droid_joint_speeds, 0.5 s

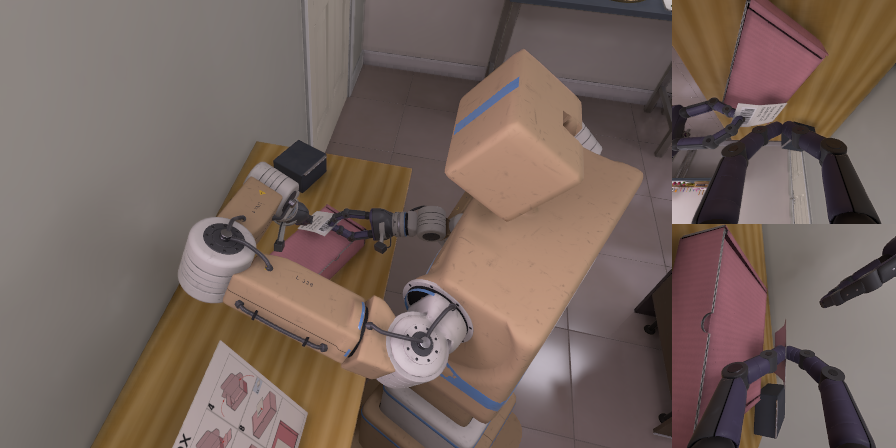R joints 35 23 -100 117 63 -38 21, 403 -9 139, 84 51 -21, 24 0 97, 0, tips 0 -4 145, 0 6 145. L joints 114 25 -113 106 -44 3 26, 450 77 198, 27 -42 -87, 84 54 0, 0, tips 0 5 146, 0 -8 146. Torso joints 508. Base. Camera -91 583 1067, 41 -50 -77, -77 -64 1

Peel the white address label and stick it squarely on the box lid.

[-0.02, -0.03, 0.00, 0.01, 0.03, -0.01, -0.05, 1.00, 0.000, 0.000, 0.000, 0.000, 0.000, 0.000, 0.00, 0.00, 0.00, 0.00, 0.00, 0.00, 0.00, 1.00, 0.000, 0.000, 0.000, 0.000, 0.000, 0.000, 0.000, 0.000, 0.000, 0.000]
